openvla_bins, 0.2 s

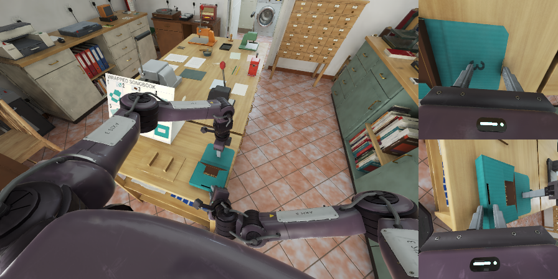R 15 222 639, -18 -12 98, 28 -96 -7, 20. L 63 53 787, 3 56 83, 35 -78 52, 62. Base. Head 20 52. Camera 669, 0 -62 -78

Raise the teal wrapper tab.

128 128 128 128 128 128 45 130 128 133 114 123 132 143 128 128 128 128 128
